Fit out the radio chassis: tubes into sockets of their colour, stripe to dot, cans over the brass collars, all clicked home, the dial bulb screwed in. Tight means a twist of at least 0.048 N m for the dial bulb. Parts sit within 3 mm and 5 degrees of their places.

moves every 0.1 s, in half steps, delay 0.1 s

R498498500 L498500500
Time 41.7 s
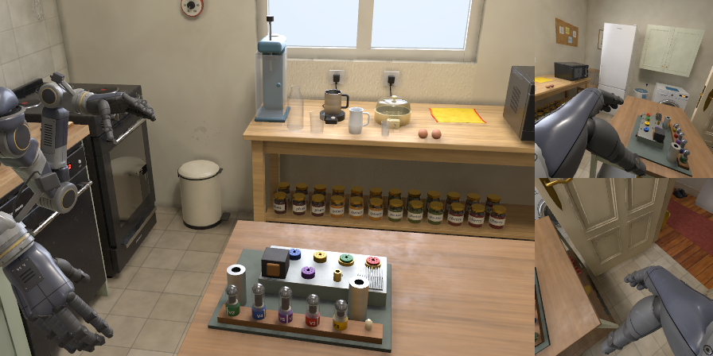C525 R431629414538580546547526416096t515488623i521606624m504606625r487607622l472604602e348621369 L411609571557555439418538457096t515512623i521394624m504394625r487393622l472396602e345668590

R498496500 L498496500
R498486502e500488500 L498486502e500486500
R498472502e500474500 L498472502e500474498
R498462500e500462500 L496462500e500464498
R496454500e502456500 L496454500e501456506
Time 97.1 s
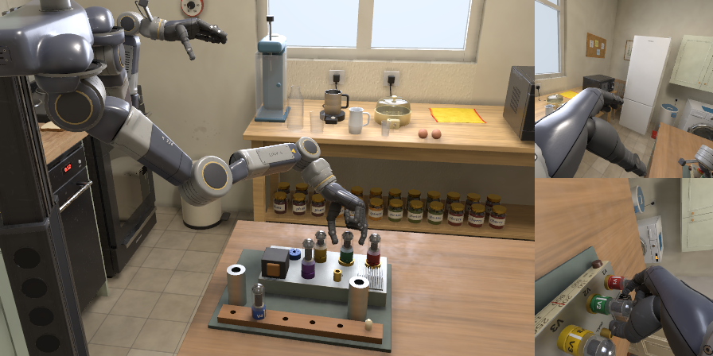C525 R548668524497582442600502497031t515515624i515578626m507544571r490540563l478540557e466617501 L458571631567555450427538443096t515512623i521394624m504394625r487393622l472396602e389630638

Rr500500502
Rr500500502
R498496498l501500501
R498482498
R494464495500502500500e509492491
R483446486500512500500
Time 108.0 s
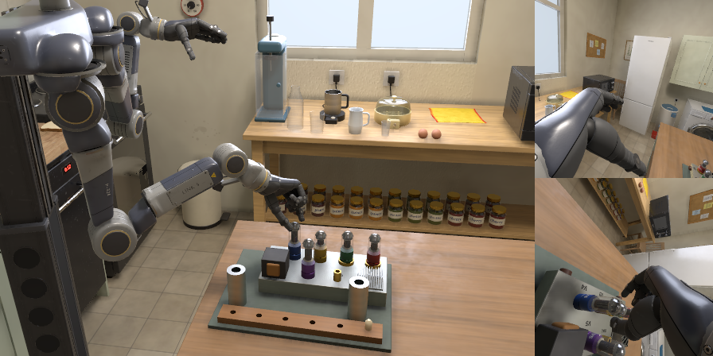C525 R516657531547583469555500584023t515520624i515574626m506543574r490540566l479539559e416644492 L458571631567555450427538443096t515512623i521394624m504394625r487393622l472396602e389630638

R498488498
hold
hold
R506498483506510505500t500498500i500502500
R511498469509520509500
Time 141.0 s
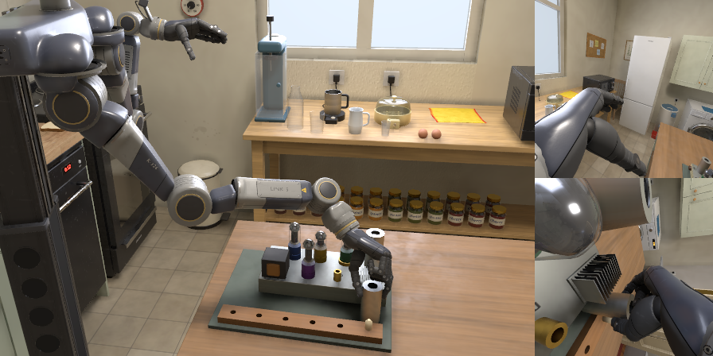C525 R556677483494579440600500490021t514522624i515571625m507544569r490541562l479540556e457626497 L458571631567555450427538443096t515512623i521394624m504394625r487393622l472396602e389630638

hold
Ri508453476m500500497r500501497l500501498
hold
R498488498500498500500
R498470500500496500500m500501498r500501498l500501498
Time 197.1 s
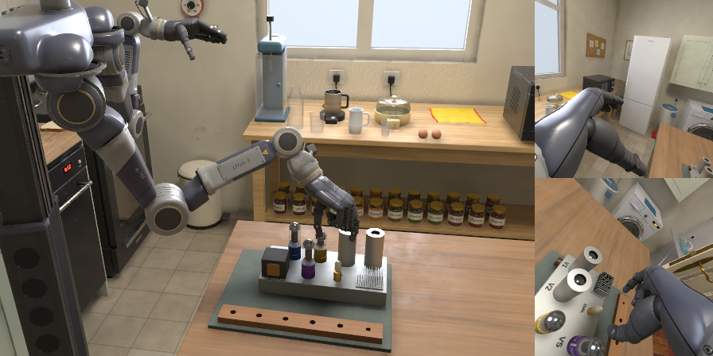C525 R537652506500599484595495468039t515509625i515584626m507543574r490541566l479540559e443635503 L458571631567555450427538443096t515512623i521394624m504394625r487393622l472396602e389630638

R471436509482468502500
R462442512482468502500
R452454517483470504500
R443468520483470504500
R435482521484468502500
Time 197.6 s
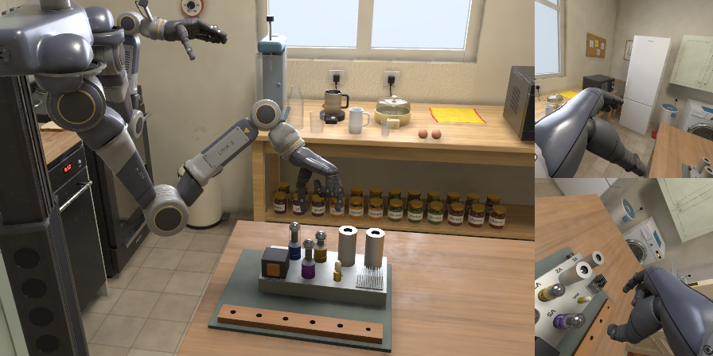C525 R528636510505595468600495498039t515509625i515584626m507543574r490541566l479540559e443635502 L458571631567555450427538443096t515512623i521394624m504394625r487393622l472396602e389630638

R431494521484468502500
R431502521484470502500
R433506521484470502500
R444508516486474502500
R460510512490480501500
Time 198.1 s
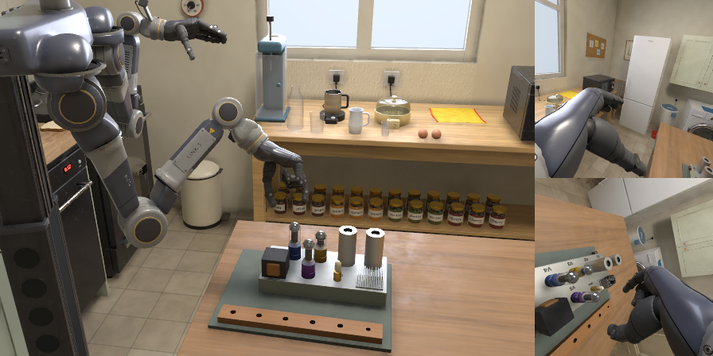C525 R510636516515588456596498529039t515509625i515584626m507543574r490541566l479540559e431640499 L458571631567555450427538443096t515512623i521394624m504394625r487393622l472396602e389630638

R479506506494490501500
hold
hold
hold
hold
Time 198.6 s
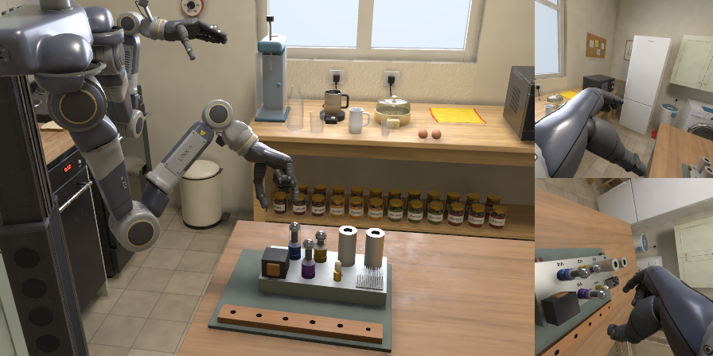C525 R506637517517587453594500535039t515509625i515584626m507543574r490541566l479540559e426642497 L458571631567555450427538443096t515512623i521394624m504394625r487393622l472396602e389630638

hold
hold
R498500498
hold
hold
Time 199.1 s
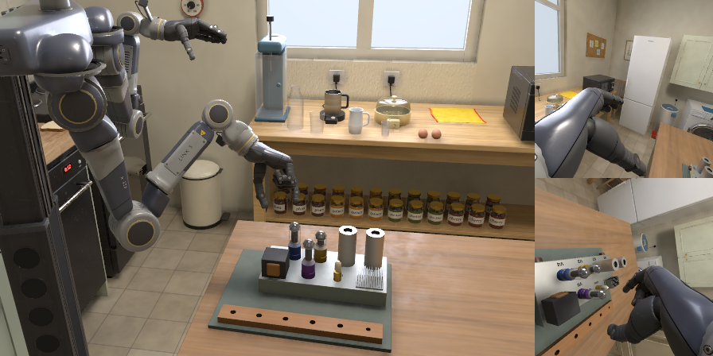C525 R506637517517587453594500535039t515509625i515584626m507543574r490541566l479540559e426642497 L458571631567555450427538443096t515512623i521394624m504394625r487393622l472396602e389630638

hold
hold
hold
hold
hold
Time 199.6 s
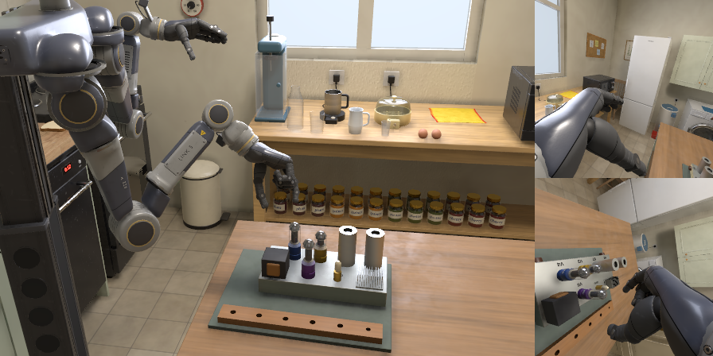C525 R506637517517587453594500535039t515509625i515584626m507543574r490541566l479540559e426642497 L458571631567555450427538443096t515512623i521394624m504394625r487393622l472396602e389630638

done
